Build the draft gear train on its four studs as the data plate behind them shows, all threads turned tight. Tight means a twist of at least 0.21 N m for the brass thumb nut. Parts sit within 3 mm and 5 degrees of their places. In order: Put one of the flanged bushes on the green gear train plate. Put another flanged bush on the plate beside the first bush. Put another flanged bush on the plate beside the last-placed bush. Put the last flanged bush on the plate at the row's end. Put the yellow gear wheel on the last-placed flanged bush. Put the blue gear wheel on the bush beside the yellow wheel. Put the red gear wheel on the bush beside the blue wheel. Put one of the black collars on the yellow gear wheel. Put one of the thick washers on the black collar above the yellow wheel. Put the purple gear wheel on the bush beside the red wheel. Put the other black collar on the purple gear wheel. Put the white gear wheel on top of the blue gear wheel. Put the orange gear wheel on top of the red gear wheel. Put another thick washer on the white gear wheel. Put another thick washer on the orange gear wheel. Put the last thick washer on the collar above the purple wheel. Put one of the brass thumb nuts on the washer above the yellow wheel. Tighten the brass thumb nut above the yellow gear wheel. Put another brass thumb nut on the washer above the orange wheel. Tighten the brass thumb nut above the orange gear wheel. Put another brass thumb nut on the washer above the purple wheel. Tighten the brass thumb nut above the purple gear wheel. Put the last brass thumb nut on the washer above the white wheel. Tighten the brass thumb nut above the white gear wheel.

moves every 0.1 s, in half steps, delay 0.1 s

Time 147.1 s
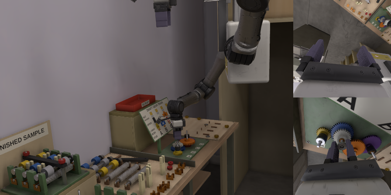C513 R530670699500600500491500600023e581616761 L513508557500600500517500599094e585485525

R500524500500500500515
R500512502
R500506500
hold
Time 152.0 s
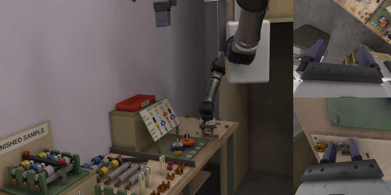C513 R581687745500600500403500526038e612586798 L513508557500600500517500599094e585485525

hold
hold
hold
hold
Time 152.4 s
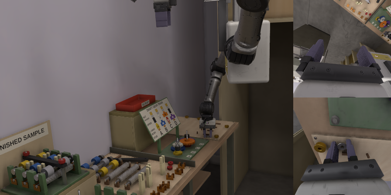C513 R581687745500600500403500526024e612586798 L513508557500600500517500599094e585485525

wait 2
R493480493
R485460484500502500500
R473454474500510500500
R466462467500518500500
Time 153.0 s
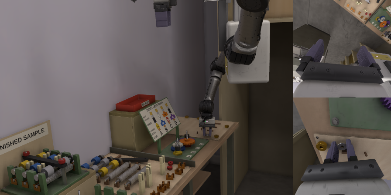C513 R579682743500600500404500527024e611585798 L513508557500600500517500599094e585485525

R466472465500528500500
R471480471500534500500
R473482472500538500500
R473482472500538500500
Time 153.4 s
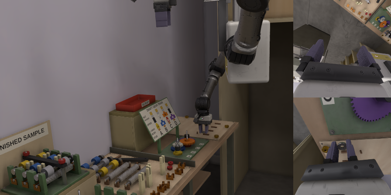C513 R572676737500600500411500546024e609589796 L513508557500600500517500599094e585485525

R470482469500538500500
R468482467500538500500
R466482465500538500500
R463482464500538500500
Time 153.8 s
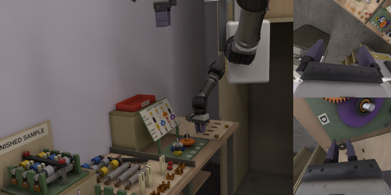C513 R566672731500600500427500568024e606594793 L513508557500600500517500599094e585485525

R461482462500538500500
R463482462500536500500
R464482466500538500500e473526474
R466484467500538500500
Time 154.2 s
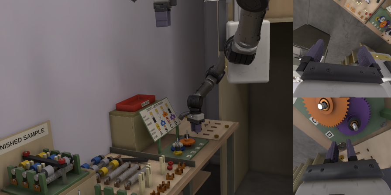C513 R558669723500600500448500585024e601600787 L513508557500600500517500599094e585485525

R469486471500538500500
R473488470500538500500
R475490472500538500500
R473490474500536502500
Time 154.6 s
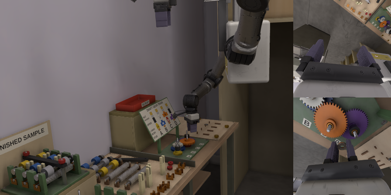C513 R552666717500600500473500596024e598605782 L513508557500600500517500599094e585485525

R469492471500528500500
R466494465500518500500
R473502470500508500500
R483510483
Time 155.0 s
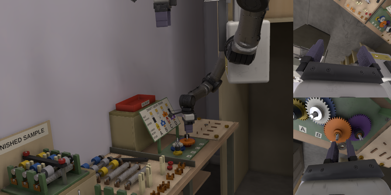C513 R546664710500600500490500600024e593610775 L513508557500600500517500599094e585485525

R493512495
hold
hold
hold
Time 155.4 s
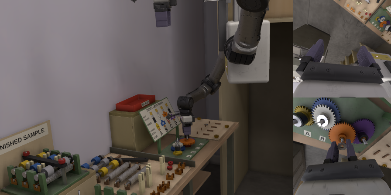C513 R544666709500600500491500600024e592611774 L513508557500600500517500599094e585485525

R502508500
R502516500
R500524500
R500530500
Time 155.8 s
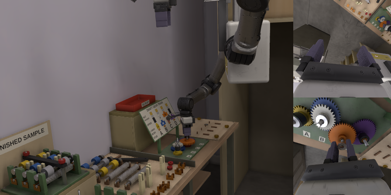C513 R544669709500600500491500600024e593611773 L513508557500600500517500599094e585485525

R500530500
R502524500500500500514
R500514500
hold
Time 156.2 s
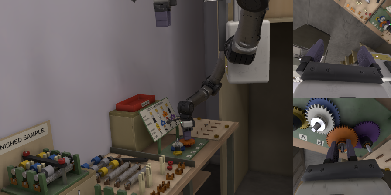C513 R545674709500600500491500600027e594613772 L513508557500600500517500599094e585485525

hold
hold
hold
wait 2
R500476500
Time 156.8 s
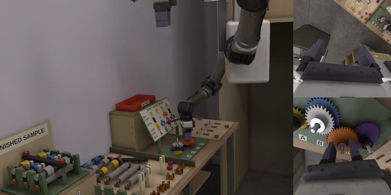C513 R544674709500600500491500600038e594613772 L513508557500600500517500599094e585485525

R503452504
R508442523
R520452547500498500500e515460550
R533470575500486500500
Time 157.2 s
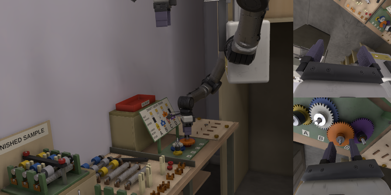C513 R546664713500600500490500600038e595608778 L513508557500600500517500599094e585485525

R543488596500476500500
R549504605500472500500
R551514605500476500500
R550516603500478500500
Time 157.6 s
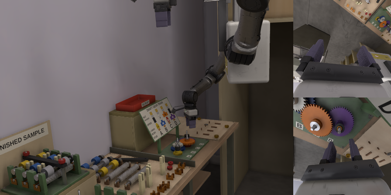C513 R556664733500600500473500596038e606593793 L513508557500600500517500598094e585485525

R548516603500478500500
R549516605500476500500
R549518605500478500500
R549516605502478500500
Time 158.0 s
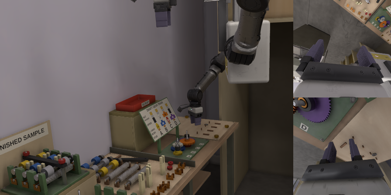C513 R566667755500600499458500591038e616577802 L513508557500600500517500599094e585485525

R548516603502478500500
R546516604500478500500
R548516603500478500500
R549516605500476500500
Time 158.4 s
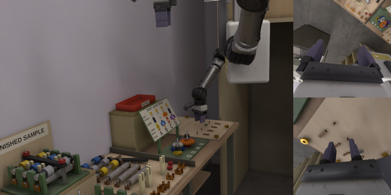C513 R575670776500600500444500583038e622564807 L513508557500600500517500599094e585485525

R548518603500476500500
R546522600500476500500
R542524592500476500500
R532524569
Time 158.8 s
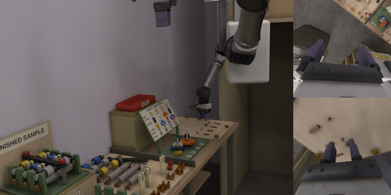C513 R585675797500600499431500572038e624558808 L513508557500600500517500599094e585485525

R520524543502494500500
R509520519
R503514504
hold
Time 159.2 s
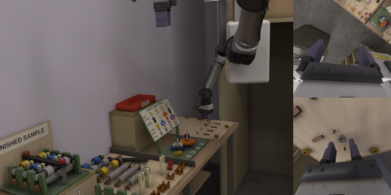C513 R588679803500600500429500570038e624560807 L513508557500600500517500599094e585485525

hold
R498500500
hold
R500502500
R500512500
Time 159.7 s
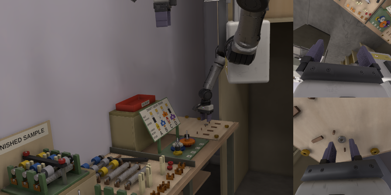C513 R587679803500600500429500570038e624560807 L513508557500600500517500599094e585485525

R500524500
R500532498
R502532498
R502524500
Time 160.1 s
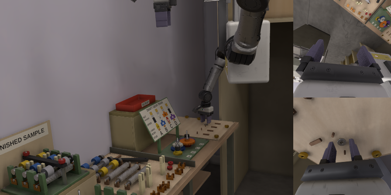C513 R587684802500600500429500570038e623565806 L513508557500600500517500599094e585485525

R500516500
hold
hold
hold
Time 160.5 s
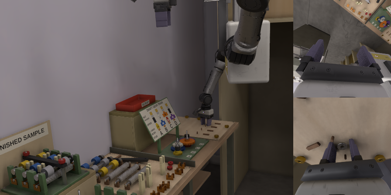C513 R588687802500600500429500570038e623567806 L513508557500600500517500599094e585485525

R500500500500500500462
hold
hold
hold
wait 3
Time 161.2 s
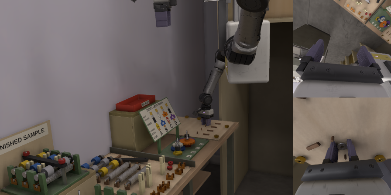C513 R588687802500600500429500570025e623567806 L513508557500600500517500599094e585485525

hold
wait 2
R494482491
R488464478500502500500
R474456458500508500500
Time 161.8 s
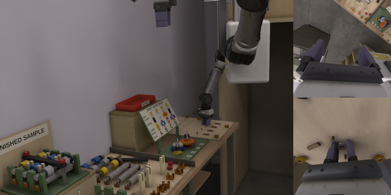C513 R587685801500600500429500570024e623564806 L513508557500600500517500599094e585485525

R460460432498514500500
R452466413498522500500
R450470409500528500500
R449474407500530500500
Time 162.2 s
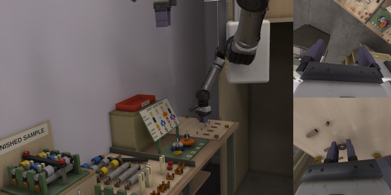C513 R579677787500600500438500578024e622565806 L513508557500600500517500599094e585485525

R447476406500528500500e476534492
R449478405500526500500
R447478406500526500500
R449478403498526500500
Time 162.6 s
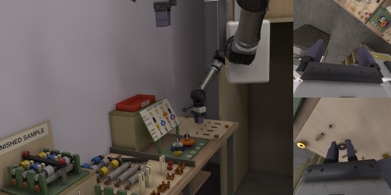C513 R569672768500600501454500589024e617573804 L513508557500600500517500599094e585485525

R449478403498524500500
R447478406500524500500
R447480406500526500500
R449482407500530500500
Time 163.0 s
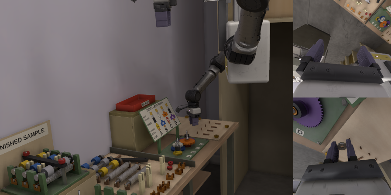C513 R558667748500600500471500596024e610586798 L513508557500600500517500599094e585485525

R452484409500532500500
R455488416500524500500
R461494430500514500500
R474506456
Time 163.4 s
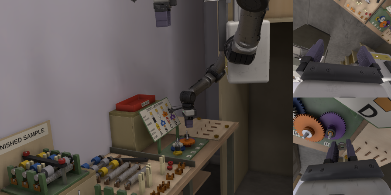C513 R548664730500600500490500599024e601599788 L513508557500600500517500599094e585485525

R488516476
R497514492
hold
hold
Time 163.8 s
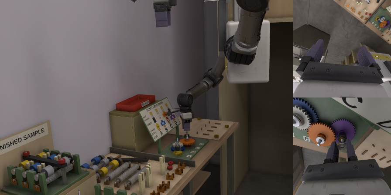C513 R546666726500600500491500600024e599602785 L513508557500600500517500599094e585485525

R500506500
R502516500
R502526500
R500530500
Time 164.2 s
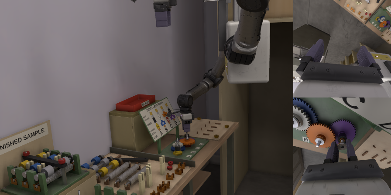C513 R546669726500600500491500600024e599603784 L513508557500600500517500599094e585485525

R500528500
R500524500500500500513
R500514500
hold
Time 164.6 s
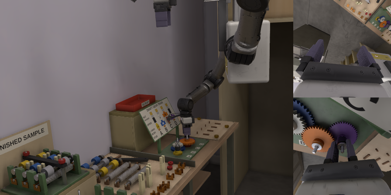C513 R546674726500600500491500600024e599605783 L513508557500600500517500599094e585485525

hold
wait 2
R500500500
Re497494505
hold
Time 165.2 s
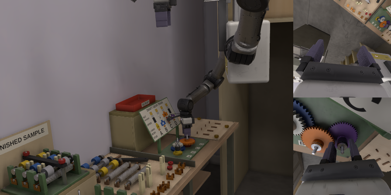C513 R546674726500600500491500600037e599604783 L513508557500600500517500599094e585485525

hold
hold
R511484502
R521472506
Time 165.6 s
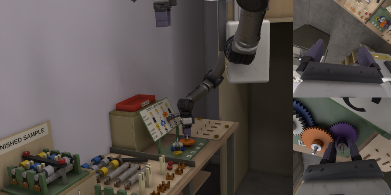C513 R546674726500600500491500600037e599604784 L513508557500600500517500599094e585485525

R535474512500492500500
R541486513500482500500
R541494511500472500500
R536498508500466500503
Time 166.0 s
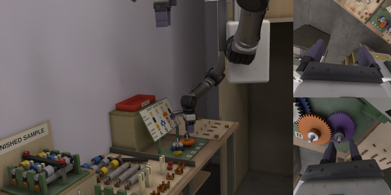C513 R553669728500600500483500598037e603599788 L513508557500600500517500599094e585485525

R534500508500464500500
R536502510500462500500
R539504512500462500500
R541504513500464500500
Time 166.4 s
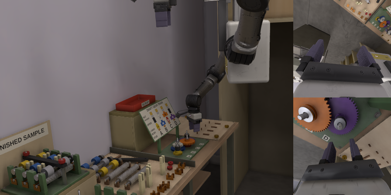C513 R560669730500600500458500591040e607595792 L513508557500600500517500599094e585485525

R543504513500464500500
R545506513500464498500
R547506512500464498500
R547508514500462500500
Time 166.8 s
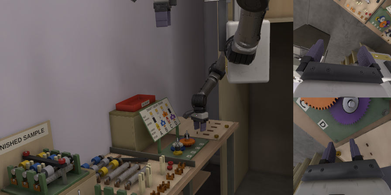C513 R569670732500600500436500577040e610590795 L513508557500600500517500599094e585485525

R545508513500462500500
R542508511500464500500
R538506510500464500500
R537506512500462500500
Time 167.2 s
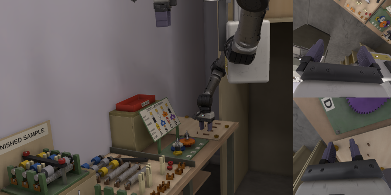C513 R578672735500600500418500557040e614586798 L513508557500600500517500599094e585485525

R534506510500462500500
R534508508500464500500
R538510510500470500500
R542514511500476500500
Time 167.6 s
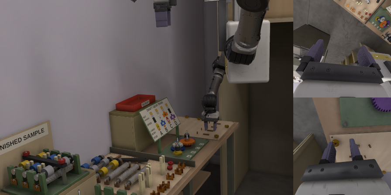C513 R585673737500600500406500534040e616584799 L513508557500600500517500599094e585485525

R537518512
R528522507500496500500
R515518505
R506512501
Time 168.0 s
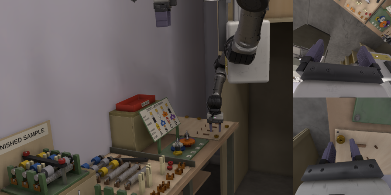C513 R592677739500600500403500526040e619583799 L513508557500600500517500599094e585485525

hold
hold
hold
R500520498
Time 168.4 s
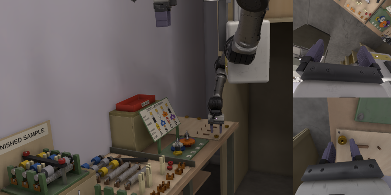C513 R593678739500600500403500526040e619583799 L513508557500600500517500599094e585485525

R498536498
R499538496
R500526498
R500514502
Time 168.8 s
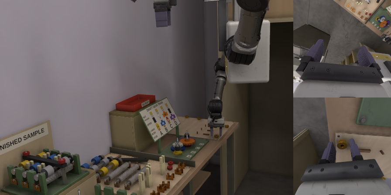C513 R593684739500600500403500526040e618588797 L513508557500600500517500599094e585485525

R500506502
hold
R500500500500500500460
hold
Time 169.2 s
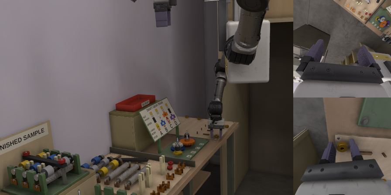C513 R593686739500600500403500526040e618588797 L513508557500600500517500599094e585485525

hold
hold
hold
hold
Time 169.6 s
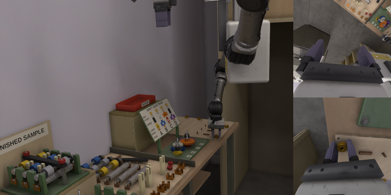C513 R593686739500600500403500526027e618588797 L513508557500600500517500599094e585485525

hold
hold
R490480492
R481462483500498500500
R464458470500490500500e474500502
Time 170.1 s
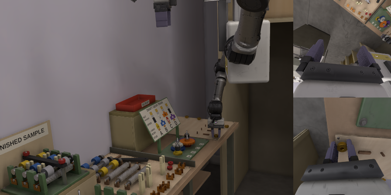C513 R591682737500600500403500526027e617587797 L513508557500600500517500599094e585485525

R452466460500482500500
R447472454500472500500
R449476454500466500500
R450480456500464500500
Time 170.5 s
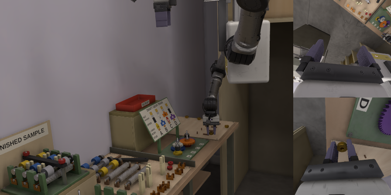C513 R581676729500600500400500508027e609591795 L513508557500600500517500599094e585485525

R443480451500462500500
R437480444500462500500
R433480441500462500500
R431480439500462500500
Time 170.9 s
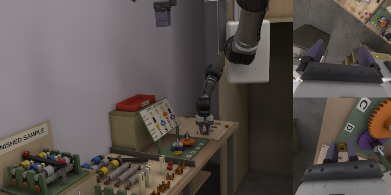C513 R569672718500600500402500481027e597597789 L513508557500600500517500599094e585485525

R429480439500462500500
R429480439500462500500
R429480439500462500500
R431480441500462500500
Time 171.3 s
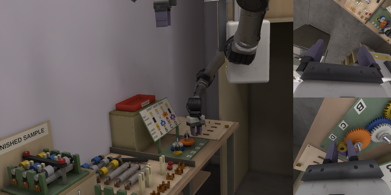C513 R554668705500600500411500455027e581601779 L513508557500600500517500599094e585485525

R433480441498462500500
R437482444498462500500
R442486449500462500500
R450488456500462502500
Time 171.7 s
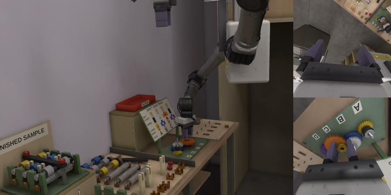C513 R541664694500600500426500433027e567601769 L513508557500600500517500599094e585485525

R452490460500464502500
R452494460500472500500
R452496458500482500500
R464506468
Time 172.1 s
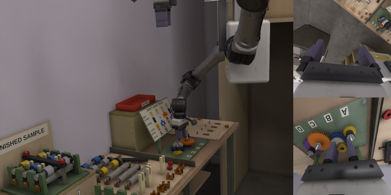C513 R531663685500600500442500419027e557600761 L513508557500600500517500599094e585485525

R478514481500498500500
hold
R500504498
hold
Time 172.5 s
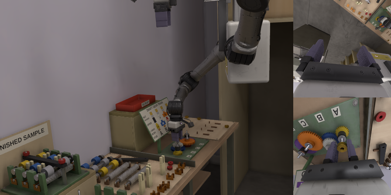C513 R529665683500600500442500418027e555601757 L513508557500600500517500599094e585485525

hold
R500506500
R498512500
R498518500
R500520500
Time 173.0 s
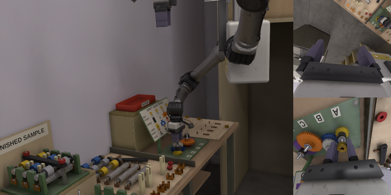C513 R529667683500600500442500418027e556602757 L513508557500600500517500599094e585485525

R498522500
R498518500
R498510500
hold
